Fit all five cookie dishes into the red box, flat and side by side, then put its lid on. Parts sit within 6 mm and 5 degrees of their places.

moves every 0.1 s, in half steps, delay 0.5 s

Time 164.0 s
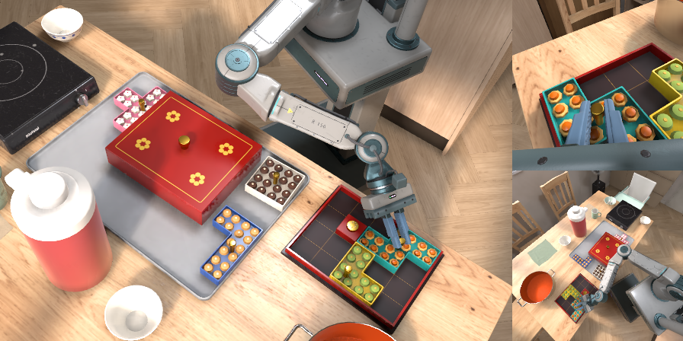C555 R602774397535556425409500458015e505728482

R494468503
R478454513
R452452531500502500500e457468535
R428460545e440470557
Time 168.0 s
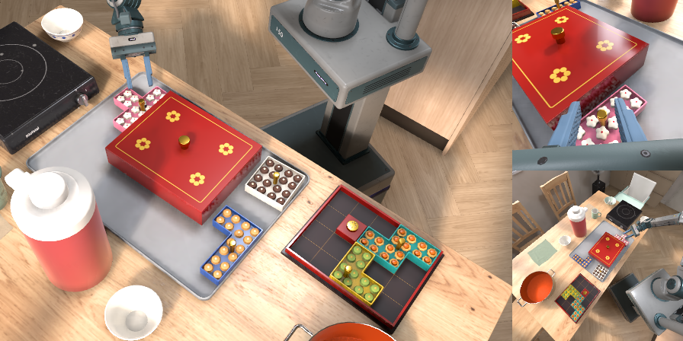C555 R443764500521557420403500475040e484667573

hold
R505516491
R509532480
R511538476
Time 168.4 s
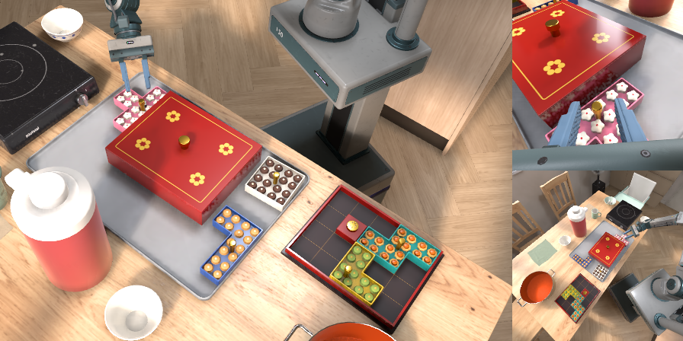C555 R443766500521557420403500475040e483668573

R509534480
R506524487
R505516491
hold
hold
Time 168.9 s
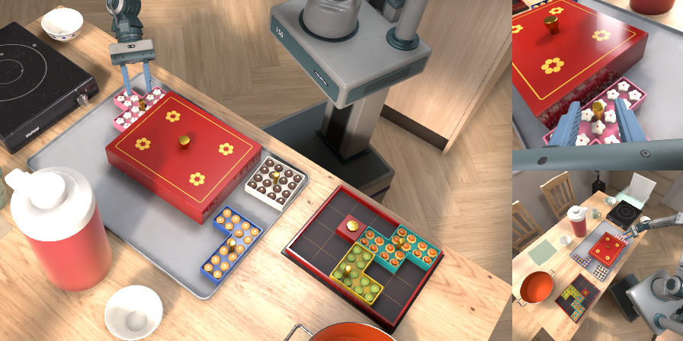C555 R444770499521557420403500475040e482670572

R500500500502500500460
hold
hold
hold
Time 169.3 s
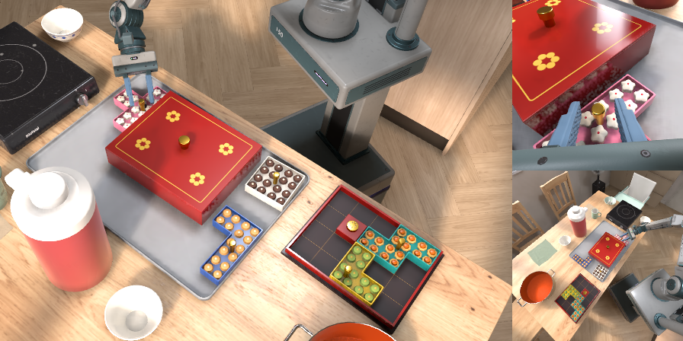C555 R445775495521557420403500475040e480674571

hold
hold
R500478500
R500454500
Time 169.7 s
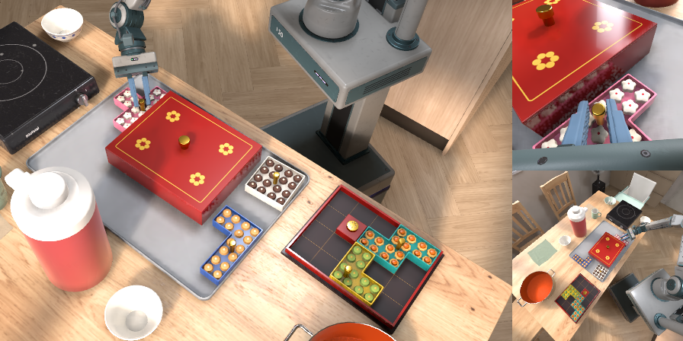C555 R445775495521558421403500475015e480674570

R506430497
R513416492
R529412478
R549418460498500500500e540430496
R565434448e538440494
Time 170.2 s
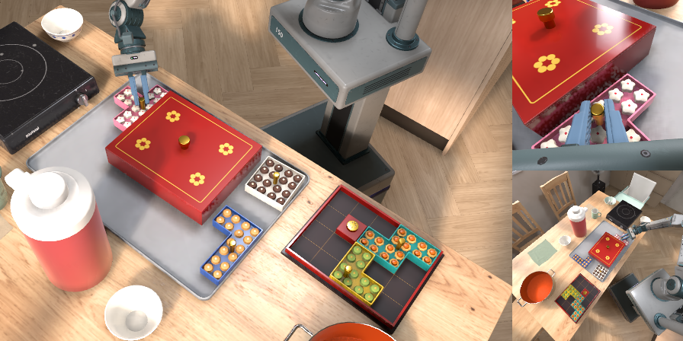C555 R445771495521558421403501475015e481670570

R574450443e533450489
R581466435e526460484
R585474433e522468483
R585480433e516476484
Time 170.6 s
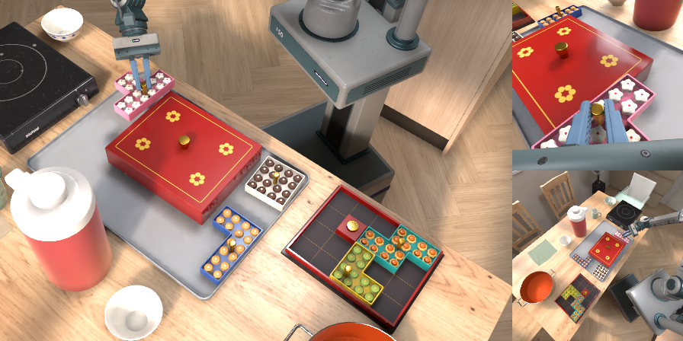C555 R450756492520558421403500475015e487659569

R585484435e510484484
R585488435e504494485
R585490433e498502486
R587492433e488512490
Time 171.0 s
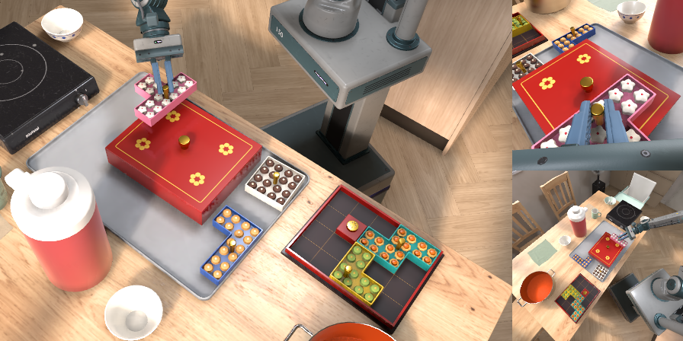C555 R468745477520557421403500475015e495646566

R585494433e477528495
R581496435e458554506
R580498440e435600526
R582496439e423640523
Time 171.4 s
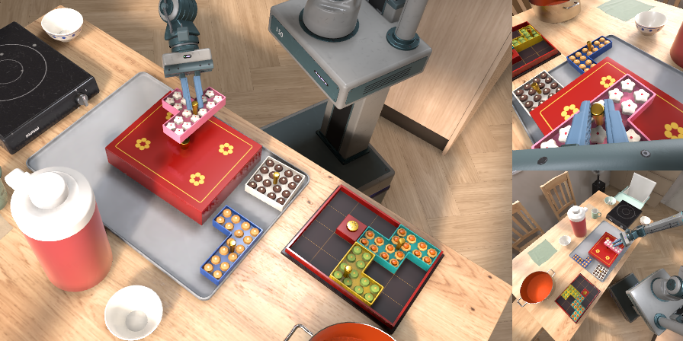C555 R486743462520557421403500475015e496644563

R584496439e428652494
R583494429498502500500e443636456
R585498431e462612423
R585500433
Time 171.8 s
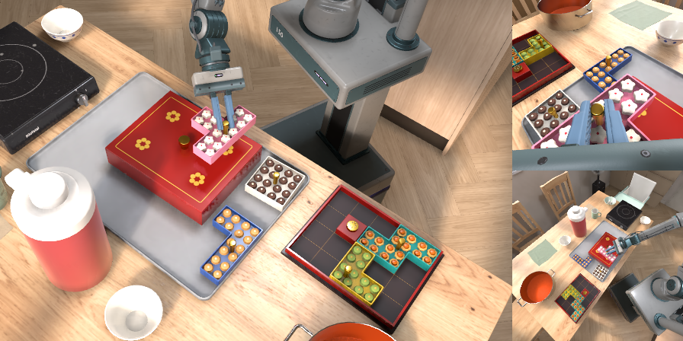C555 R504742448520557421403500476015e487656564

R585502433
R587504433e500556389
R587504433e510546387
R585502435e522536386
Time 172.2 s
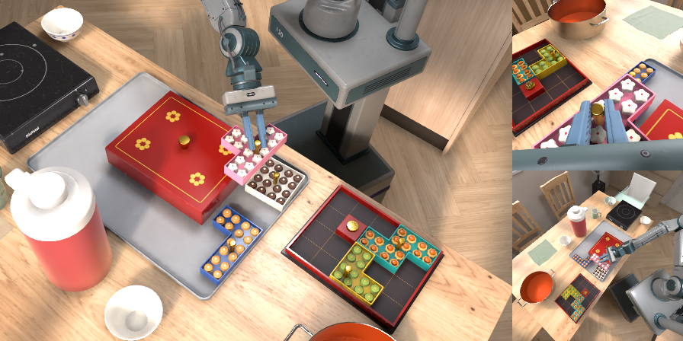C555 R522742433520557421403500475015e475684556

R585504435e530530386
R585504435500500498500e538526389
R585506433e543524395
R585508433500500500500e550522398
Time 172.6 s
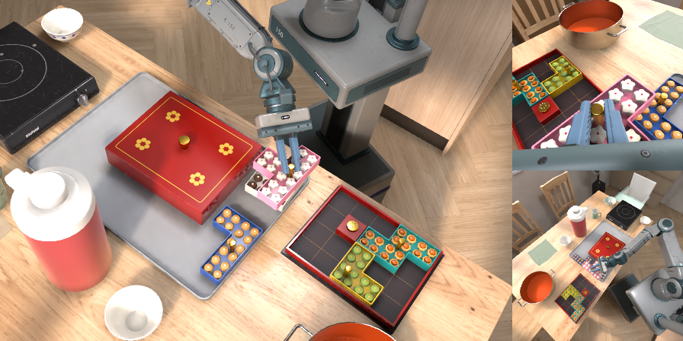C555 R538743421520557421403500475015e474694539

R585508435e558518400
R585512435e561520408
R585512435e566518411
R585514435
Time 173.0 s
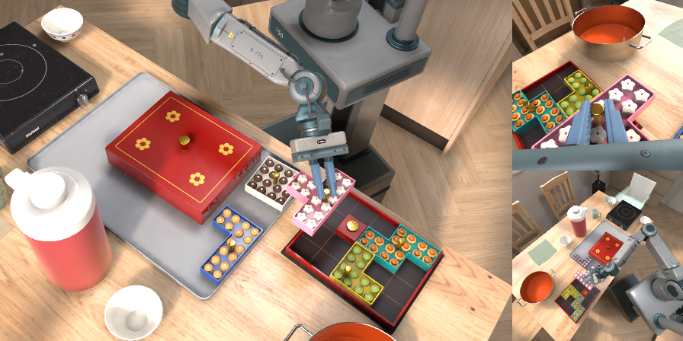C555 R559744404521557421403501476015e482702509

R583520435e576518424
R580530438e579532432
R574542441e574534443
R556554457e561536459
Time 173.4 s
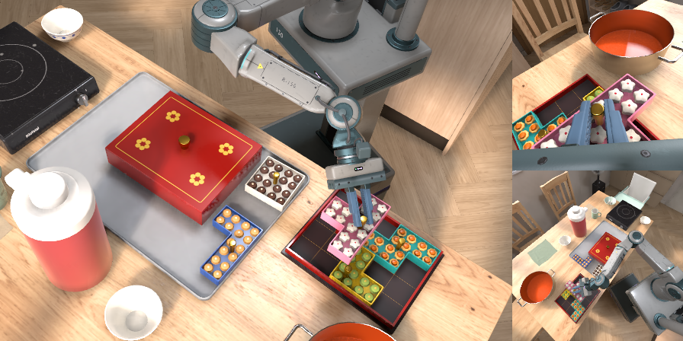C555 R575746391520557421403501476015e492705493

R535564475e539546478
R514552488e519540493
R504538497
R498520500
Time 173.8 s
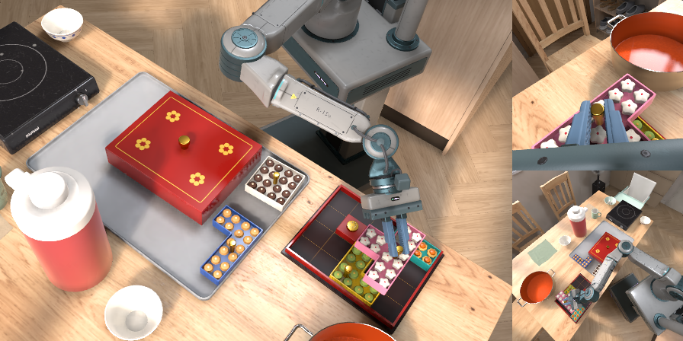C555 R592751377520557421403501476015e508709477

R498508500
hold
R500500502
hold
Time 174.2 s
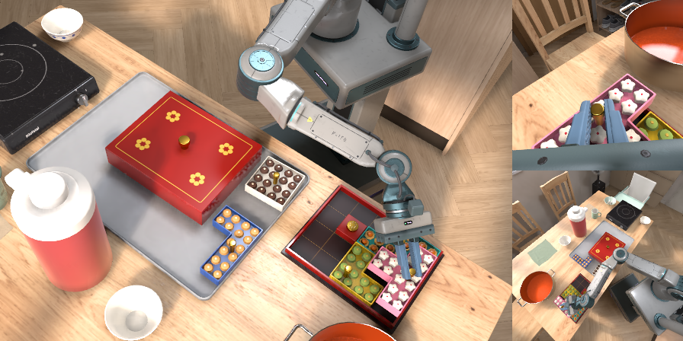C555 R599764372520557420403501476015e518719470

hold
R498504500
R498512502
R500522502
R500528502
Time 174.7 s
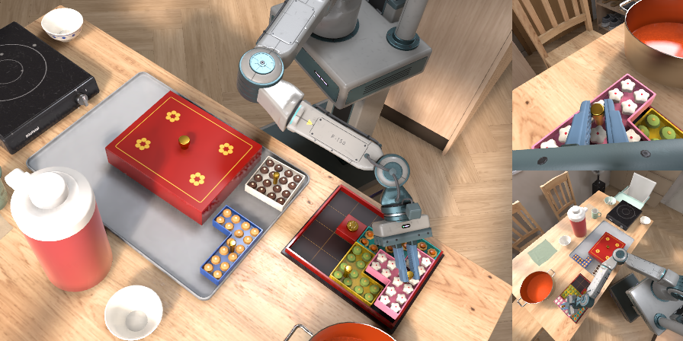C555 R599765372520557420403501476015e518719471

R500530500500502500500e503524504
R500528500e505526503
R500518500
R500510502
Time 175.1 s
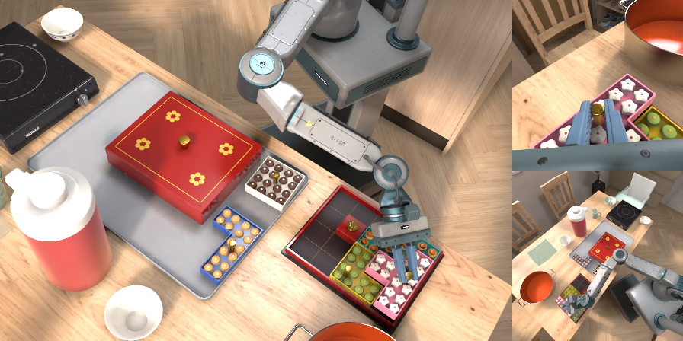C555 R599768372520557420403501476015e518721471

hold
hold
hold
R500500500500500500525
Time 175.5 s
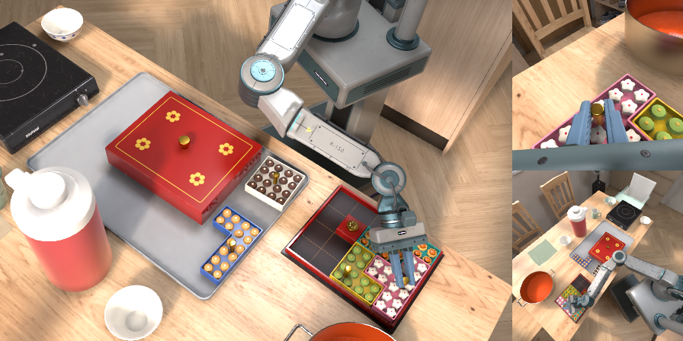C555 R599774372520557420403501476015e519725471

hold
hold
hold
R498490500
R496470503
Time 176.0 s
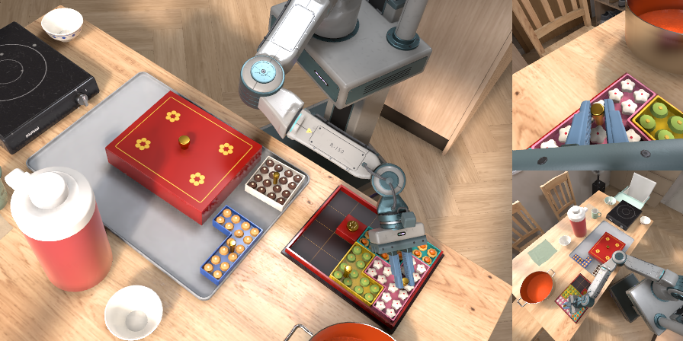C555 R599774372520557420403500476015e519726471

R481454505500506500500e484478504
R457450510500516500500
R432460516500526500500
R412472521500532500500e463490524
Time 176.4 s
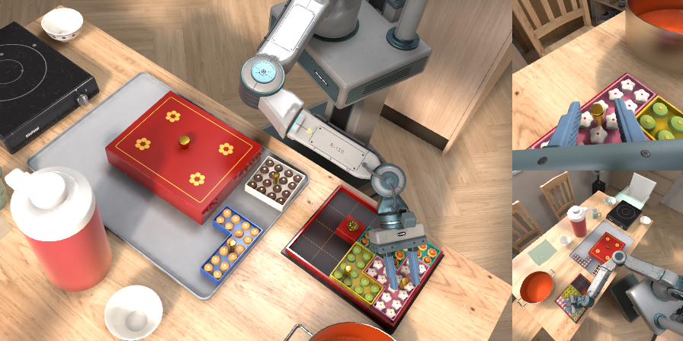C555 R599774372520557420403500476040e519726471

R403488524502534500500e460504530
R401498525502536500500e464508530
R401500525500536500500e469498525
R403502524500536502500e471474520
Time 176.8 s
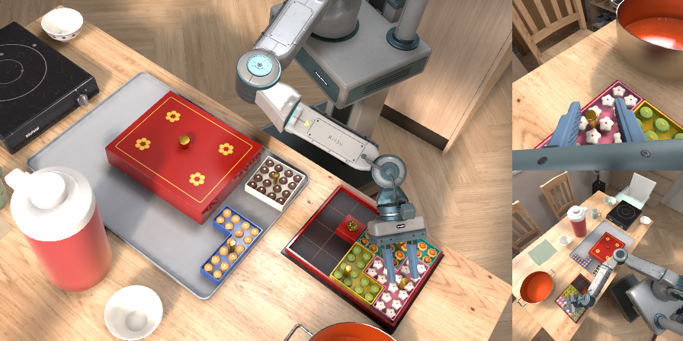C555 R593765373513557419401500484040e514720473

R401502527500536502500e474470518
R401504527500536500500e475488522
R403506526502536500500
R403506526502536500500e482474515
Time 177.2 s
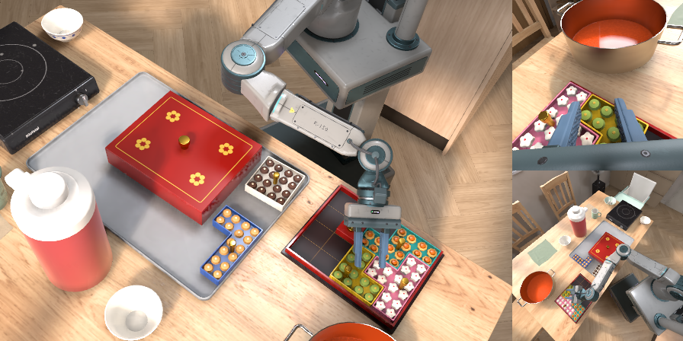C555 R575763378496557418400501506040e508721478

R401506529502538502500
R403506530502536500500e484470514
R403506528500536500500e484466514
R403506528500536500500e484482516
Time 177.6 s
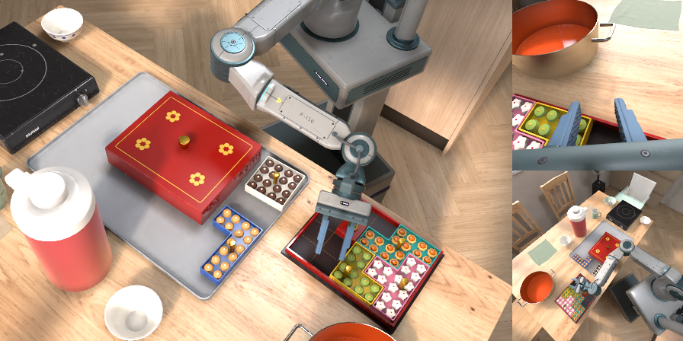C555 R551763385472557423406501535040e500717484

R409506528502534500500e486498516
R421506526502530500500e485504518
R440506521500522502500e493502509
R462504514500516502500e495490505
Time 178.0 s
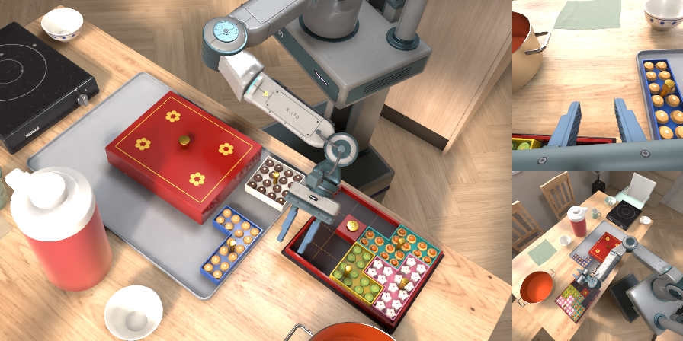C555 R533765390455558432417500556040e497712487

R479500507500510500500e497486496
hold
hold
hold
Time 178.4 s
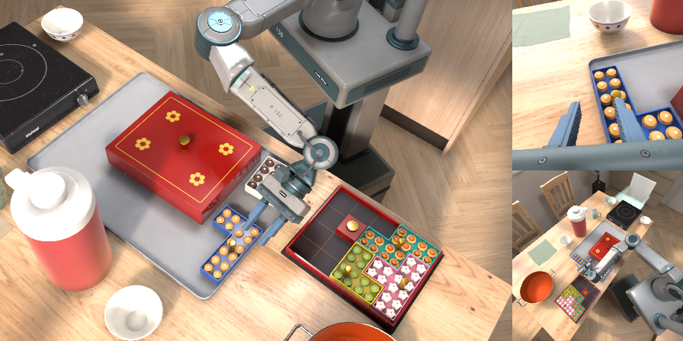C555 R514766396440558446433500574040e493710491

hold
R491516493
R482532486
R479540483e507506491
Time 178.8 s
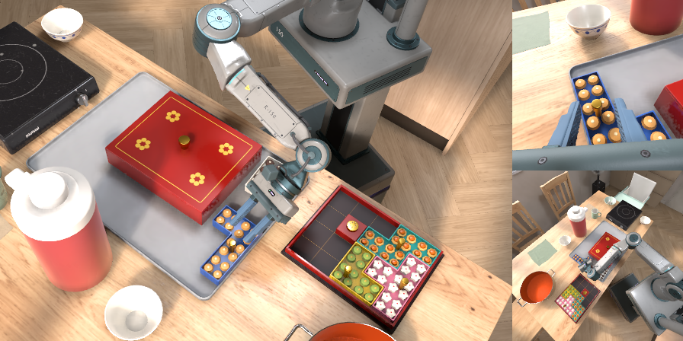C555 R508766398435558451440500580040e493708492

R484534484e510492488
R488522490
R491510493
hold
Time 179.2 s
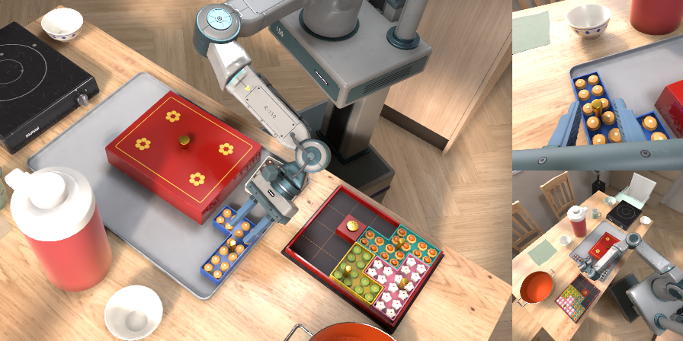C555 R507769397435558451440500580040e493709491

hold
R500500502500500500460
hold
R500500500
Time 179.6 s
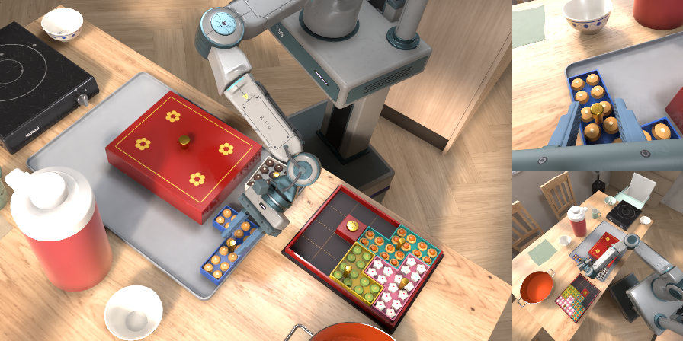C555 R504775394435558451440500580040e495709489

hold
hold
hold
R504480501500498500500
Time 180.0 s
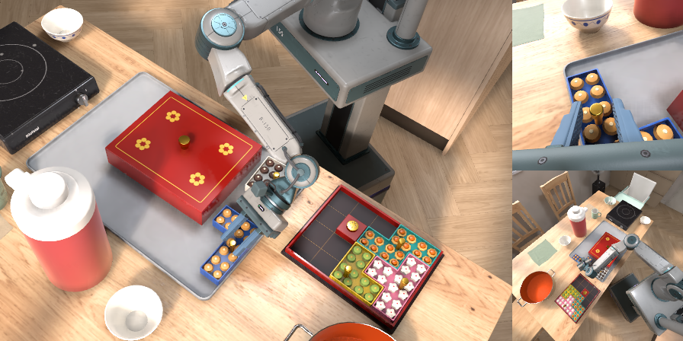C555 R503775394435558451439500580015e495709489

R510460503500494500500
R527450508500484500500
R546454513500474500500e483466523
R559466516500466500500e480476527
R567476518500462500500e483478525
R569482518500462500500e485478522
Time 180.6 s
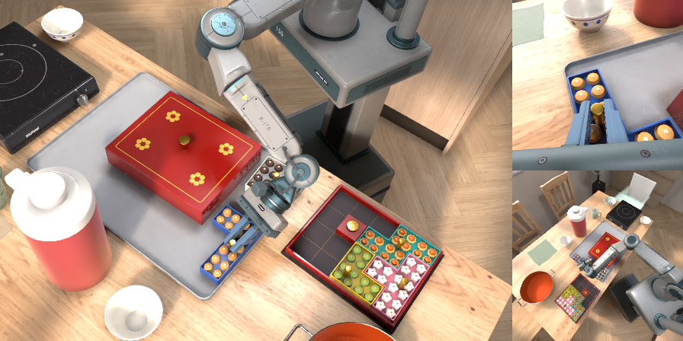C555 R504773394436558450439500579015e494706490

R572488520500462500500e485484522
R570488520500462500500e485484522
R570492520500462500500e487486520
R570492520500462500500e492486515
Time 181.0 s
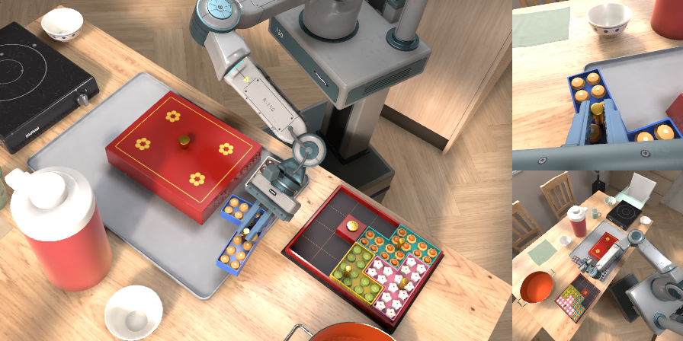C555 R514765397447558438424500565015e491700495

R572494522500460500500e492486515
R572492522500460500500e492486515
R570492524500462500500
R570494524500462500500
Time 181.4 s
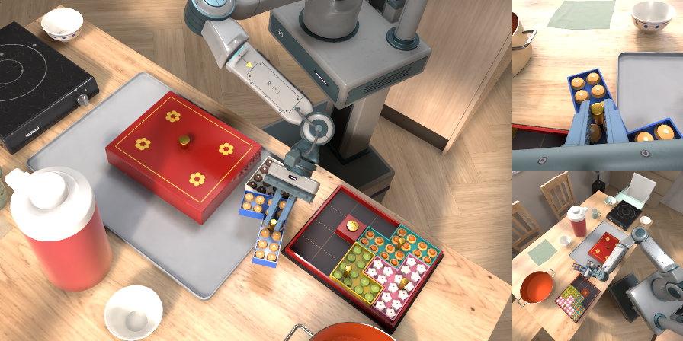C555 R528762400464558427410500544015e489697498

R570496524500462500500
R570496524500462498500e497492507
R570496524500460498500e499494504
R571496526500460500500e502490500
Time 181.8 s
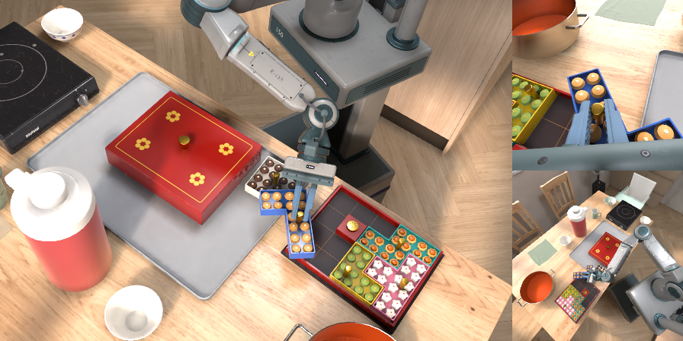C555 R545761405489558420401500513015e487694502

R571498528500462500500e502500498
R571500528500462500500e498522498
R569502526500462500500e496534499
R562508525500466500500e499532494
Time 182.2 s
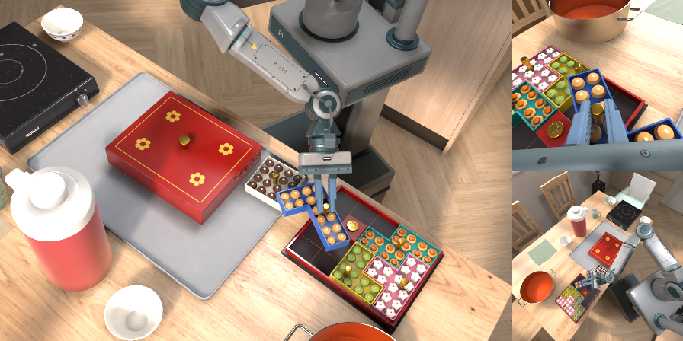C555 R558760410509558419401500489015e487691502

R552514521500472500500e501526492
R532518513500482500500
R515522506500490500500
R505516503
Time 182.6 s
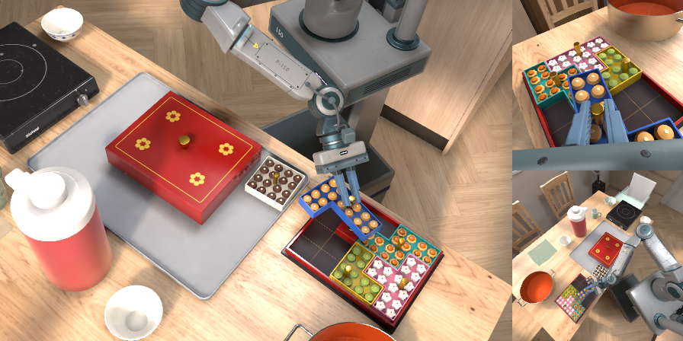C555 R574760415532558425408500461015e487693502

R500508502
hold
hold
hold
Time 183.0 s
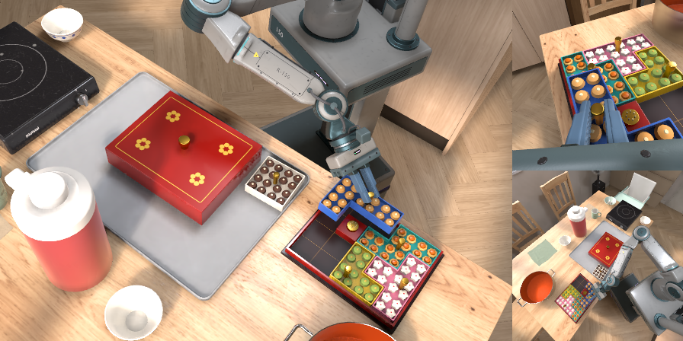C555 R584763419546559433418500443015e487698501

R500508498e496518503
R500516498e495534505
R498524500
R498528500e495540507
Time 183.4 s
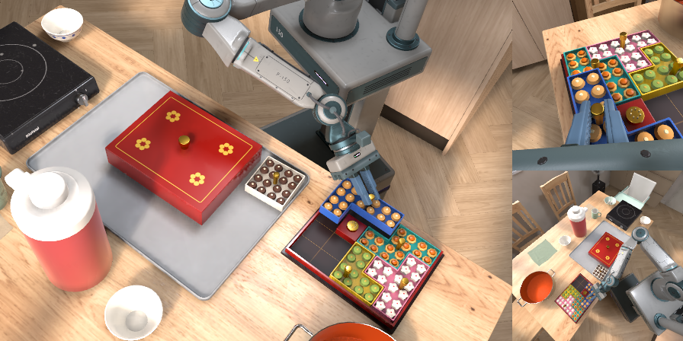C555 R585765420547559434419500441015e487700500

R500530500e499542504
R500528500e501548506
R500520502e499540508
R500510502e497528508
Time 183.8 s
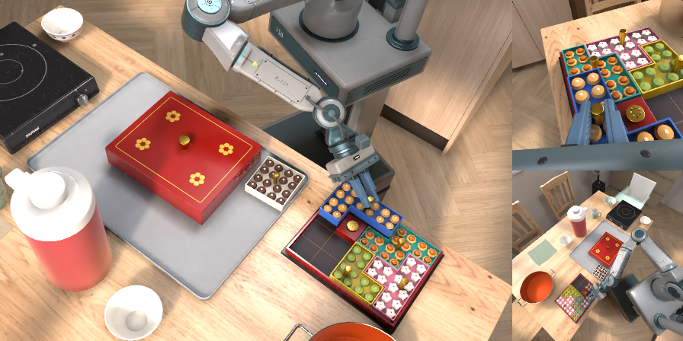C555 R585769419547559434419500442015e486706501

hold
R500500500
hold
hold
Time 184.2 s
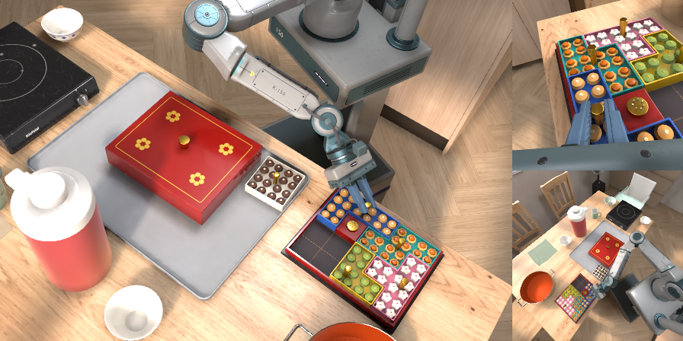C555 R585774419547559434419500441015e486713502

R500500500500500500525
hold
hold
hold
R500490500
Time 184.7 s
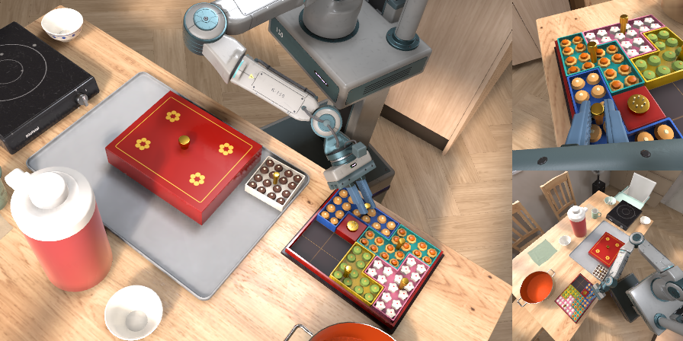C555 R585775419547559434419500442015e486717503

R498470500
R484454498500504500500
R459448494500510500500
R430456494500518500500
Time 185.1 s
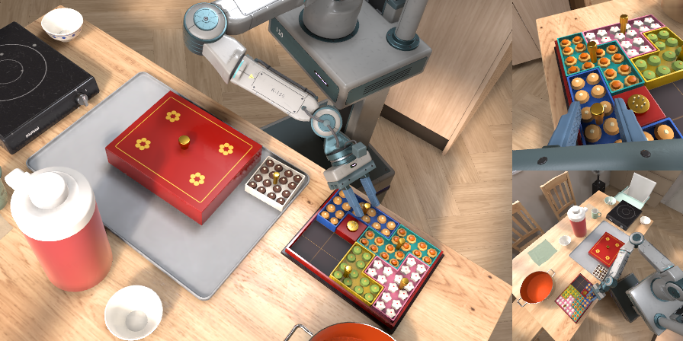C555 R585775419547559434419500442040e486717503

R407474501502524500500e469480561
R395492513502526500500
R393500526500526500500
R399506541500526500500
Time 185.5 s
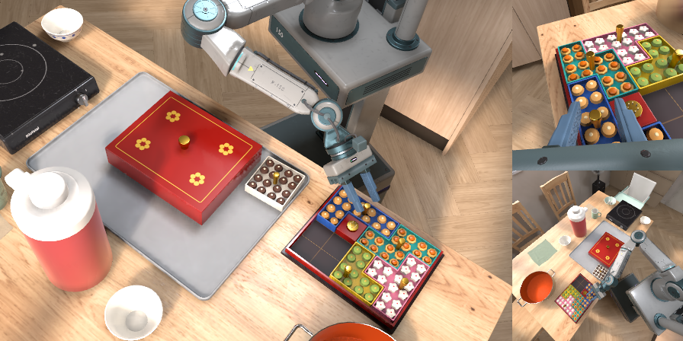C555 R582768419546559433418500443040e485711503

R405508552500526500500e474520601
R412508561500524500500e481520604
R417508569500524502500e485514607
R427508569500520502500e493510604
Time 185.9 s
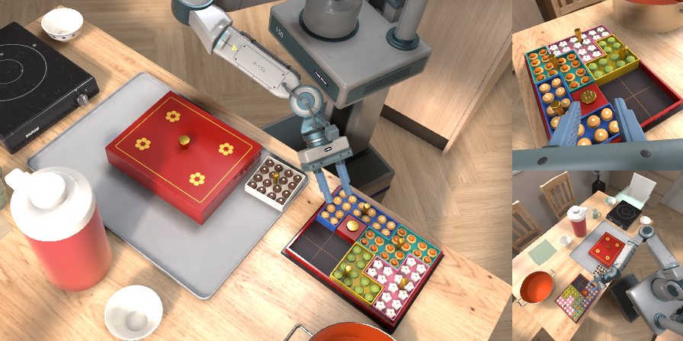C555 R560764421532559426408500460040e477706520

R441508563502516500500e498508595
R457506549502512500500
R472506532500508500500e504514552
R485502518500506500500e503512532
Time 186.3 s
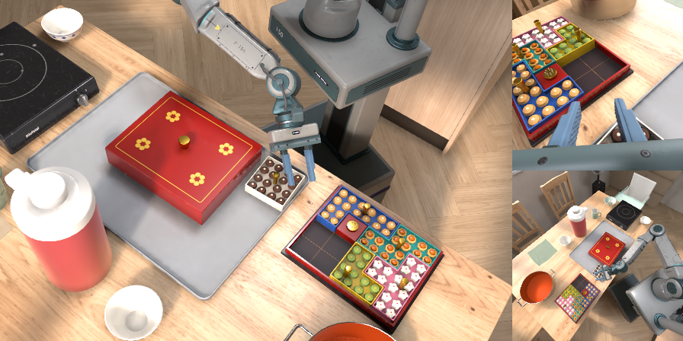C555 R540765434518559421402500478040e472709543

Re502508512
hold
hold
hold
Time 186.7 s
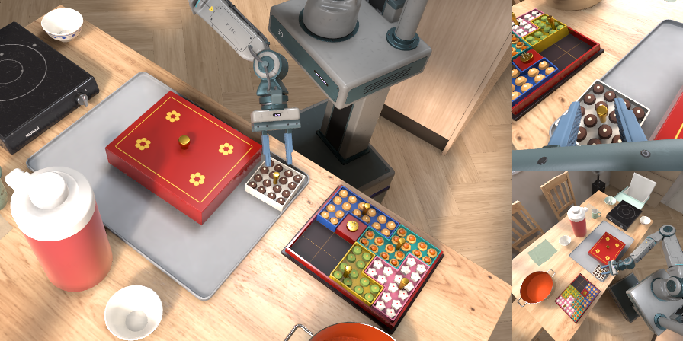C555 R531767445510560420401500487040e473711559

R503516490
R507532477
R508540473
R506536475
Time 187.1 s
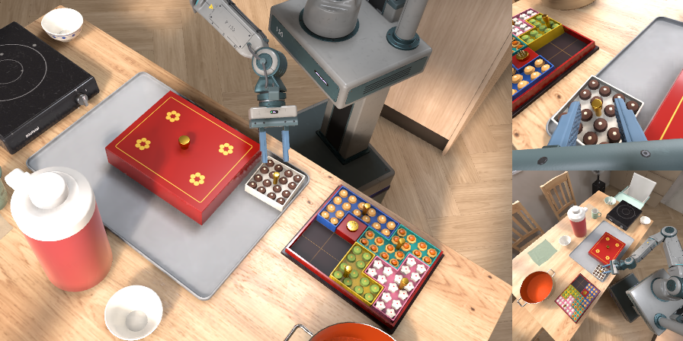C555 R530767446509560420401500489040e473712561

R504526483
R503514490
hold
hold
